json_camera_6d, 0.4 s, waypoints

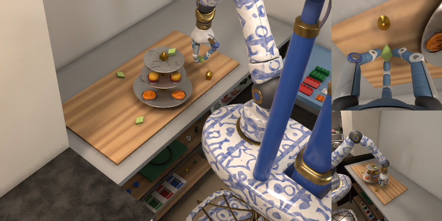R 139 -220 1793, -4 70 71, -100 -1 -5, 28, tips 0 -23 146, 19 11 147, -19 11 146. Base. Camera 1188, 4 -71 -71
{"arm": {"position": [0.139, -0.220, 1.793], "rotation": [0.026, 0.710, -0.704, -0.999, -0.010, -0.048], "gripper": 0.028, "thumb": [0.000, -0.023, 0.146], "index": [0.019, 0.011, 0.147], "middle": [-0.019, 0.011, 0.146]}, "base": [0.000, 0.000, 0.000]}

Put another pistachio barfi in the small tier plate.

{"arm": {"position": [0.049, -0.277, 1.698], "rotation": [0.188, 0.696, -0.693, -0.981, 0.105, -0.161], "gripper": 0.014, "thumb": [0.000, -0.017, 0.145], "index": [0.012, 0.007, 0.144], "middle": [-0.013, 0.008, 0.144]}, "base": [0.000, 0.000, 0.000]}
